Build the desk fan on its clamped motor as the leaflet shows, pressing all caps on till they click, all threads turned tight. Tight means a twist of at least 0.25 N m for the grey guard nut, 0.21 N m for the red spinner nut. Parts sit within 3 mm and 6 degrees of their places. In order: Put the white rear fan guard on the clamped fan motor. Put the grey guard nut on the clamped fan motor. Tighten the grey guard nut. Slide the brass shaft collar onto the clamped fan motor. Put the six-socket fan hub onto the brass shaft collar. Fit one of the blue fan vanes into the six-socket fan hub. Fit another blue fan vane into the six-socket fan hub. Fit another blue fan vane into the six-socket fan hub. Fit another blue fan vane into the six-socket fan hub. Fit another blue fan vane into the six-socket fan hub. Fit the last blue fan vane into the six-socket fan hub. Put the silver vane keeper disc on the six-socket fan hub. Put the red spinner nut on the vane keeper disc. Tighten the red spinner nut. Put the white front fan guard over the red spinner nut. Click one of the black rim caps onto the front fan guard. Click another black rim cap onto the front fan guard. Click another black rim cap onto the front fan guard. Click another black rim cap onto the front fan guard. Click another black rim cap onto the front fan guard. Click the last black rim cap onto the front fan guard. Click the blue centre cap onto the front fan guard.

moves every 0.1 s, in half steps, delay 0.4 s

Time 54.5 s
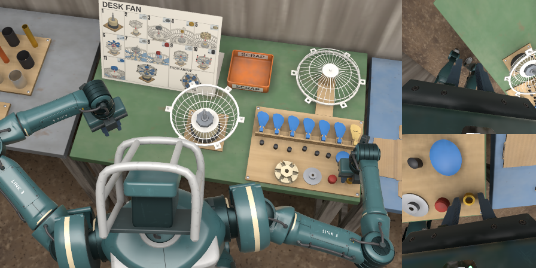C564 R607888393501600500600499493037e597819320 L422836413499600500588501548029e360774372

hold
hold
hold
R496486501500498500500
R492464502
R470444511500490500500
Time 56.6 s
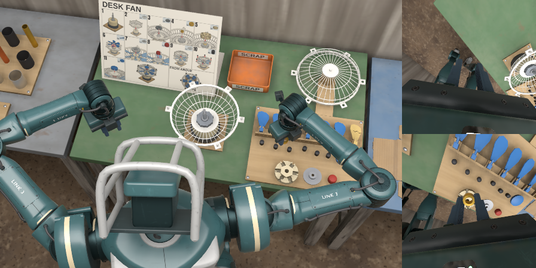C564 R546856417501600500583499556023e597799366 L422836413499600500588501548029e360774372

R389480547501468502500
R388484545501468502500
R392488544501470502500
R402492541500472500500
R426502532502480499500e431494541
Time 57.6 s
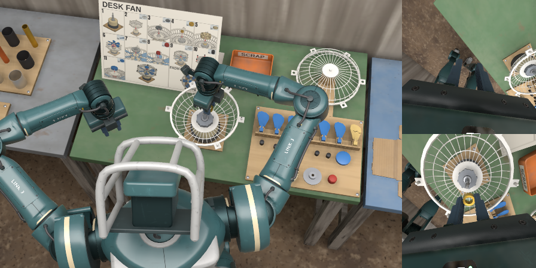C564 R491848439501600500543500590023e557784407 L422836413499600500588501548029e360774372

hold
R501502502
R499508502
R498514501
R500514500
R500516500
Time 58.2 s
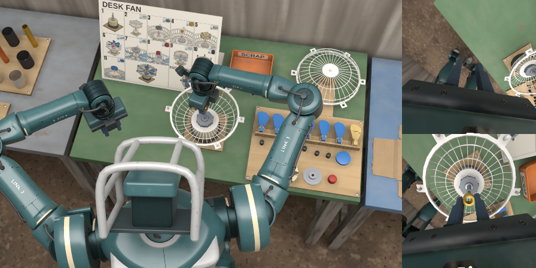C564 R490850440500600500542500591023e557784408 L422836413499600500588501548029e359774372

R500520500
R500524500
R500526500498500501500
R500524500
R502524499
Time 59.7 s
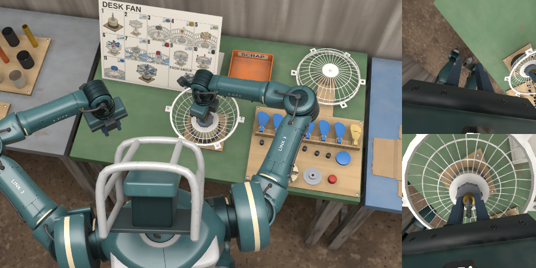C564 R490866440500600500542500591023e555792410 L422836413499600500588501548029e359774372

R501500502500500500540
R501500502500500500540
R500500500500500500532
hold
hold
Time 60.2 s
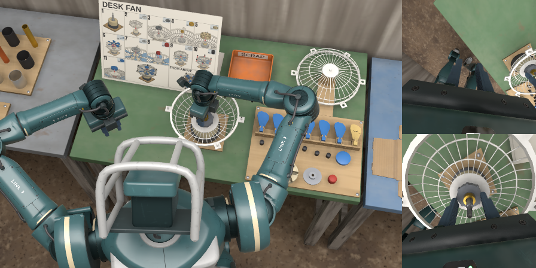C564 R490866440500600500543500591056e556792410 L422836413499600500588501548029e359774372

hold
hold
hold
hold
hold
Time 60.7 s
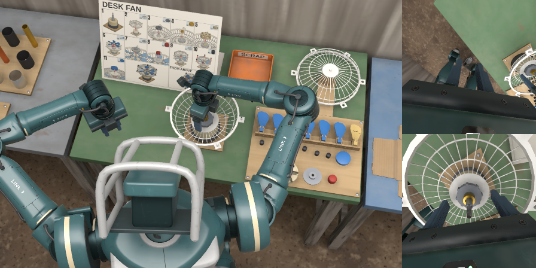C564 R490866440500600500543500591088e556792410 L422836413499600500588501548029e359774372

R500486500
R500464500
R516442491500502500500
R543430475500504500500e545464468
R569444459500508500500
R590472444499510498500
R601498439499510498500
R601514439500510500500
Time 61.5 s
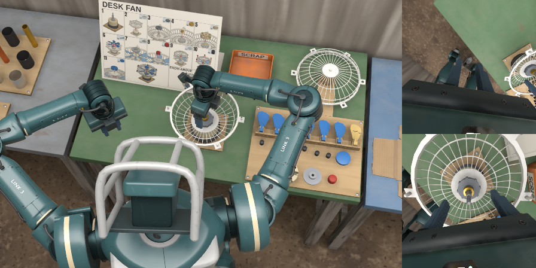C564 R494855438500600500544500590088e561786406 L422836413500600500588501548029e359774372

R600524437498510501500
R598532438498510499500
R597538440499510498500
R597544440499512498500
R593548441499512498500
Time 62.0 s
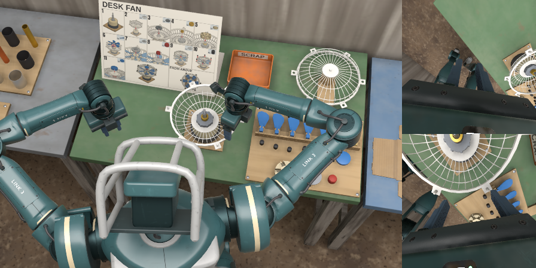C564 R520854422500600500552500585088e585790386 L422836413500600500588500548029e359774372

R592554444499510498500
R583558451500508500500
R571562456500508500500e508536406
R547558469499506498500
R523546487499504498500
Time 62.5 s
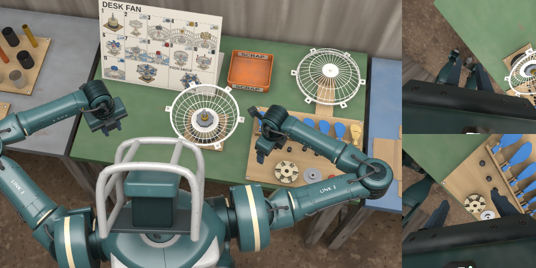C564 R545866406500600500560499580088e600804355 L422836413500600500588500548029e359774372

R509530495
hold
hold
hold
R500500500
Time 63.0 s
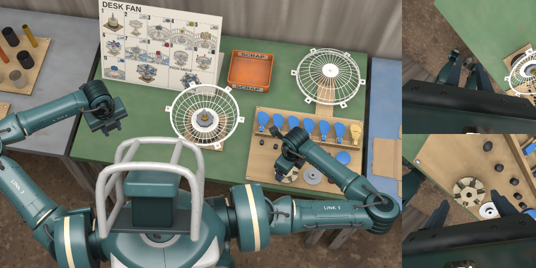C564 R556880400501600500564500577088e601808342 L422836413499600500588501548029e359774372

R500502500
R498512501499502502500
R498522501
R500526500e501488516
R500524500
R498522499
R498518501
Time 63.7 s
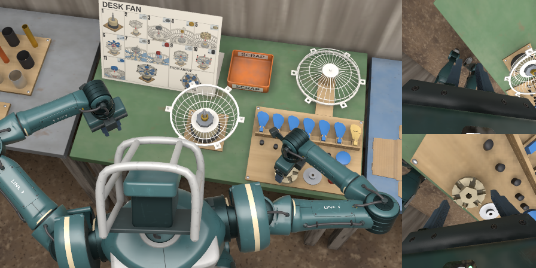C564 R556882400500600499565501576088e601808343 L422836413499600500588501548029e359774372

R500512500
hold
hold
R500500500500502500460
R500500500500502500460
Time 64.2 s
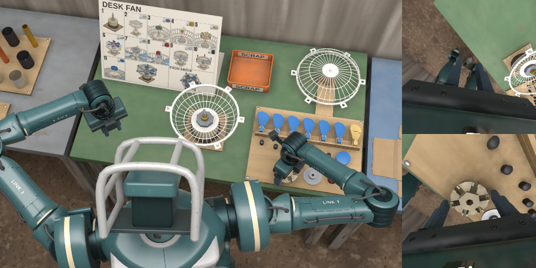C564 R556887400500600499565501576088e601806346 L422836413499600500588501548029e360774372

R500500500500500500460
R502500499500500500460
R502500499500500500490
R498486501500498500490
R497466503500498500490
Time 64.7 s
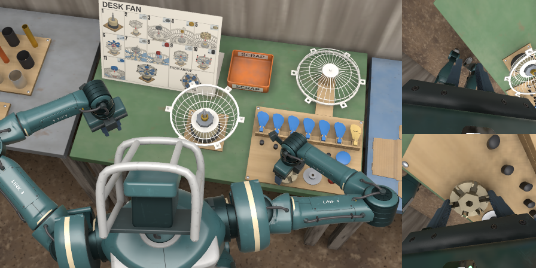C564 R556888400500600499565501576076e601806346 L422836413499600500588501548029e360774372

R484440511500488500500
R466418520500474500500
R445412533500464500500
R429418544500460500500
R421428550500458500500
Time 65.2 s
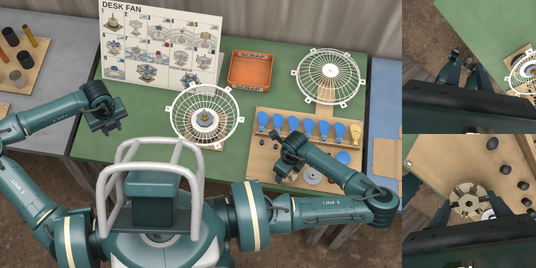C564 R556883400500600499564501577076e601806345 L422836413499600500588501548029e360774372

R414438554500460500500
R408448556500460500500e452450614
R406454557500460500500e442448609
R405458559500460500500
R403466560500460500500
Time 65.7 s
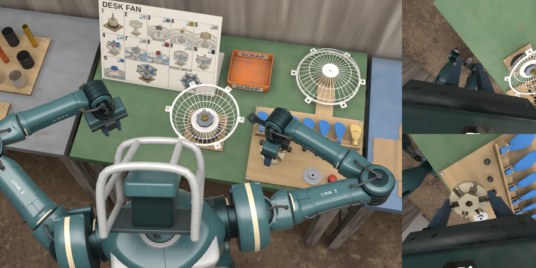C564 R539861410500600500534500594076e596800368 L422836413499600500588501548029e360774372

R402470562502458501500
R399474561501458502500
R405482559501462502500
R412490555502466499500e416484554
R433504542502474499500
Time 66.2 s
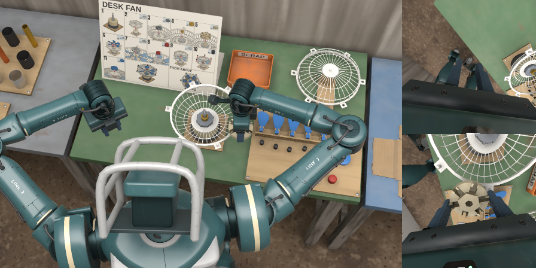C564 R513850426501600499496501600076e577789395 L422836413499600500588501548029e360774372

R461516524
R486518510501496502500
R497508505
R501502502
hold
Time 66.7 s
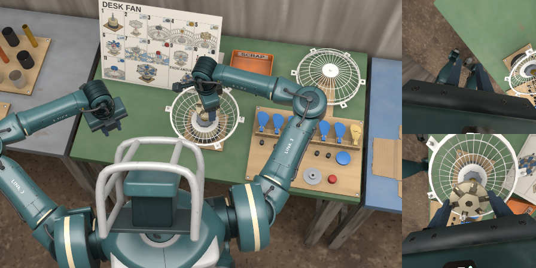C564 R491847439501600499466501594076e557787408 L422836413499600500588501548029e360774372

hold
R499504498
R499508498500502500500
R499512498
R502514499
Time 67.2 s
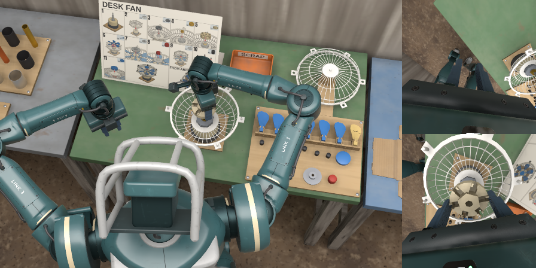C564 R490849440501600500466501594076e557787408 L422836413499600500588501548029e360774372

R502516499
R500520500
R500522500
R500524500
R500524500
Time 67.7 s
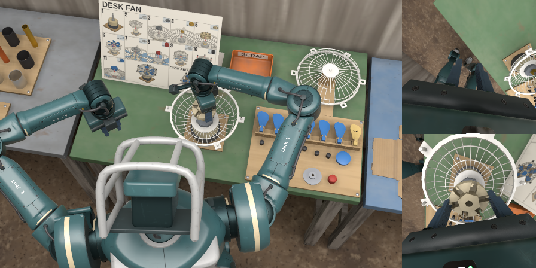C564 R490853440500600500467501594076e557789409 L422836413499600500588501548029e360774372

R500524500
R499522498
R499522498
R500516500
R500508500
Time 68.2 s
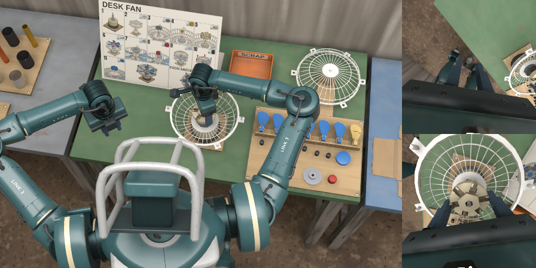C564 R490859440501600500467501594076e556792409 L422836413499600500588501548029e360774372

hold
hold
R500500500500500500510
R500500500500500500509
hold
hold
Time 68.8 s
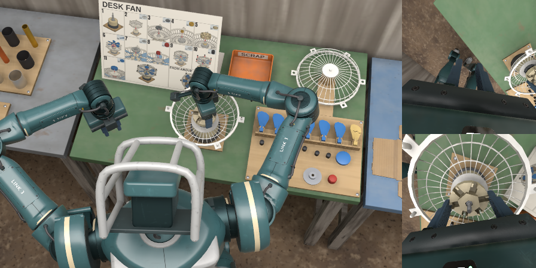C564 R490862440501600500467501594076e556794410 L422836413499600500588501548029e360774372

R500494500
R502474499
R510454499500504500500
R536452496499518502500
R568464490498534507500e563484461
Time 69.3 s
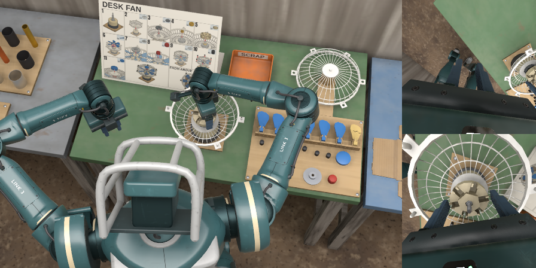C564 R490862440501600500467501594085e556793410 L422836413499600500588501548029e360774372

R599480488498550509500
R614492483498560509500
R622502483500566508500
R623508485501566510500
R623512485503566510500
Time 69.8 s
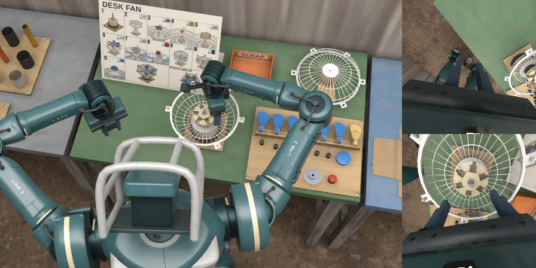C564 R503852438496600499489500599085e569790401 L422836413500600500588500548029e359774372

R623516485502566508500
R621518485504564507500
R621520487506564507500
R621524487508566506500
R623526487508566506500
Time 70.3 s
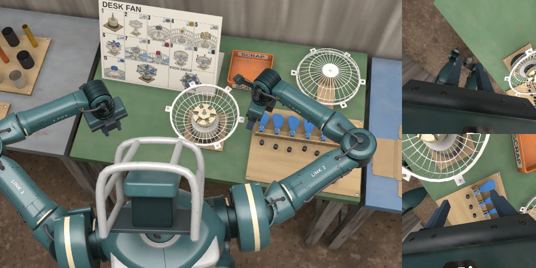C564 R536855434488599506549501587085e593797375 L422836413500600500588500548029e359774372

R623528487507564504500
R623530487509564504500e507524423
R621536487511566501500e503526432
R617540487511564501500
R607546487508558500500
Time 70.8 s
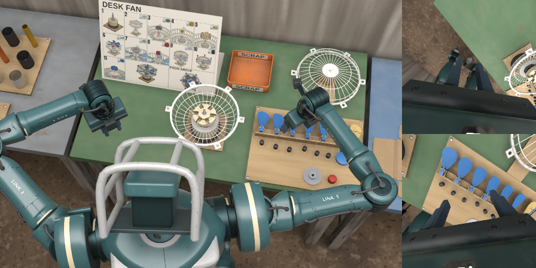C564 R569861430490598520590501543085e601805350 L422836413500600500588500548029e359774372

R586548489508548498500
R550544494506530498500
R522536496502512499500
R506520500
hold
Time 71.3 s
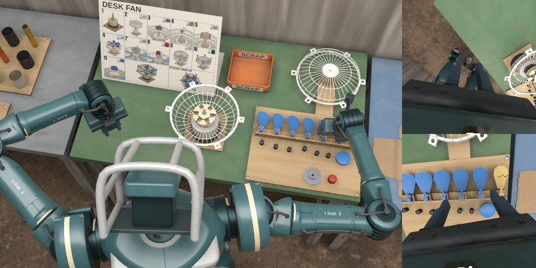C564 R598873427503595530599501489085e601808337 L422836413499600500588501548029e359774372

hold
R499498498500500500460
R500498500500500500460
R500500500500500500460
R500500500500500500460
R500500500500500500460
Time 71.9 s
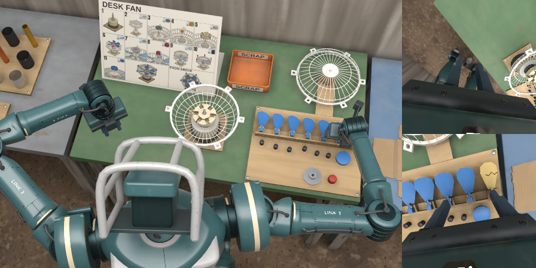C564 R601877427505595531599501484085e601808337 L422836413499600500588501548029e360774372

R500500500500500500463
hold
hold
hold
hold
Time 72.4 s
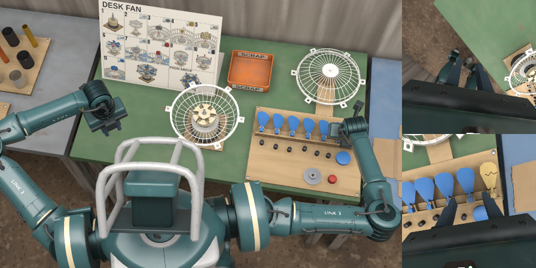C564 R601877427505595531599501483044e601808337 L422836413499600500588501548029e360774372

hold
R500506500500502500500
R500516500
R502522501498502501500
R502520501e500504506
R500514500500502500500
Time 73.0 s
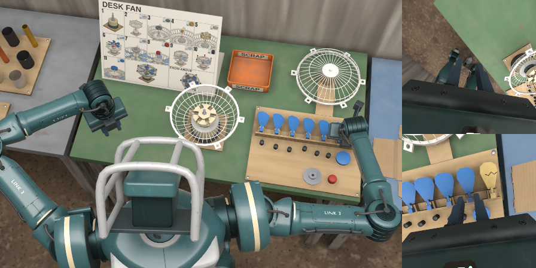C564 R601877427505595531599501483021e601808337 L422836413499600500588501548029e360774372

hold
hold
R500500500500500500479
hold
hold
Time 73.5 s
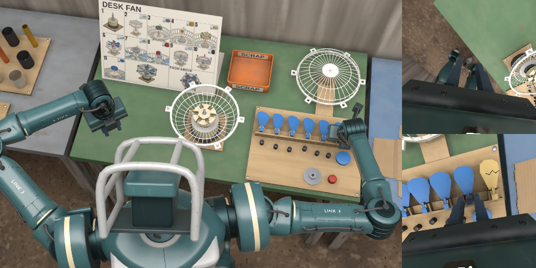C564 R601882427505595530598501481021e601808338 L422836413499600500588501548029e360774372

hold
hold
R500492500
R500480500
R494466500
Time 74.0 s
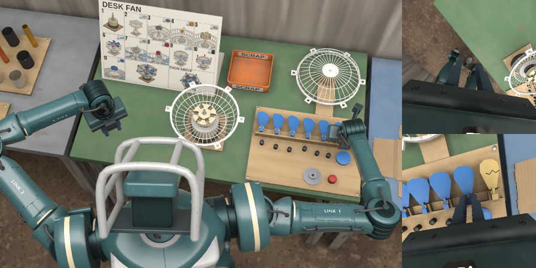C564 R601882427505595530598501481011e601808338 L422836413499600500588501548029e360774372

R484454503500498500500
R459442508501492502500
R429434514501488502500
R404436520500486500500
R392444521500486500500
R390452522500486500500
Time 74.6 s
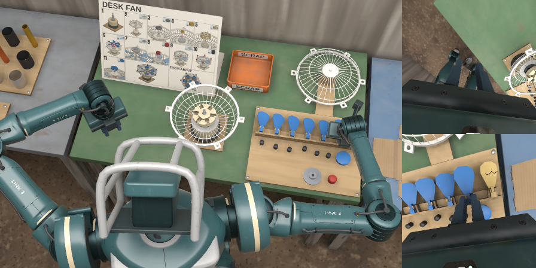C564 R599874427505595530598501483011e601808337 L422836413499600500588501548029e360774372

R388456522502484499500
R385458521502484501500
R383462522501484502500
R383466522501484502500
R383470522500484500500e473468587
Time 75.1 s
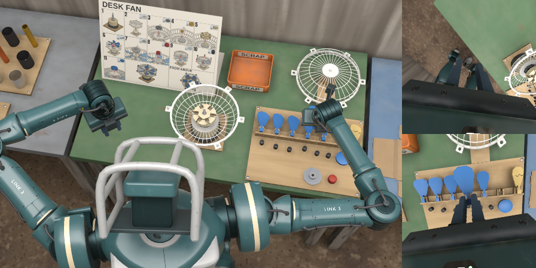C564 R572858432501595531600500495011e601805348 L422836413499600500588501548029e360774372

R381472520500484500500e464460592
R381474522502484499500
R381478522502486501500
R381482522501486502500
R379488521501484502500
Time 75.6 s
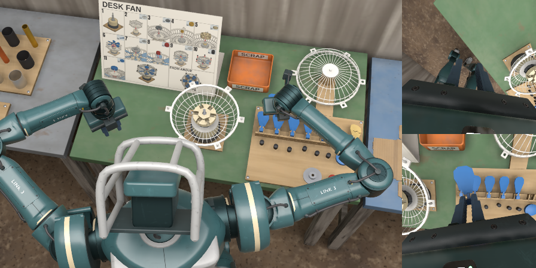C564 R541848438497595532599500510011e595797371 L422836413499600500588501548029e360773372

R379494521502484501500e420470582
R383506522502484501500
R391518519502486501500
R417532514501488502500
R452540508
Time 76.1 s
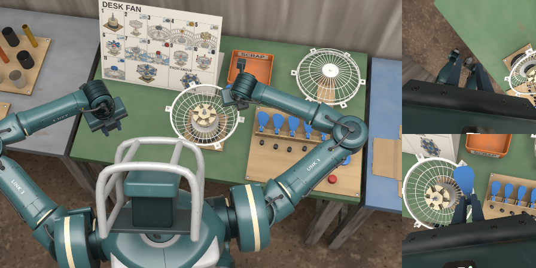C564 R509844444492594532597500524011e577789394 L422836413499600500588501548029e360774372

R482536503501496502500
R496522501
R501508502
hold
hold
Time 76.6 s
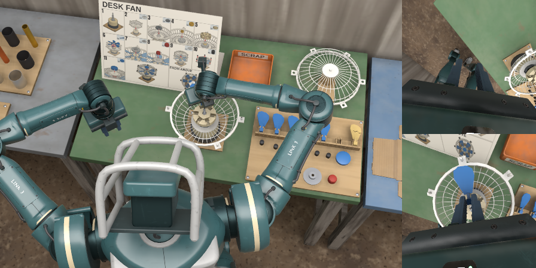C564 R487851448489594532594500533011e563790406 L422836413499600500588501548029e360774372

hold
R502504499499502498500
R502508499
R502510499499502498500
R501510498
R501510496
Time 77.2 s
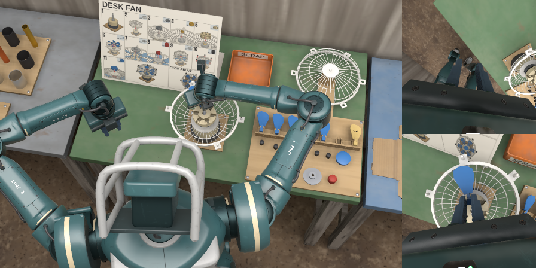C564 R487853448488594532594500534011e563791406 L422836413499600500588501548029e360774372

R501510498
R500512500
R500512500
R500512500
R500512500
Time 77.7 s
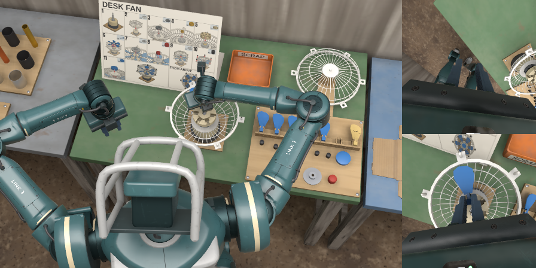C564 R487855448489594532594499533011e563792406 L422836413499600500588501548029e360774372

R500510500
hold
hold
R500500500500500500510
R500500500500500500507
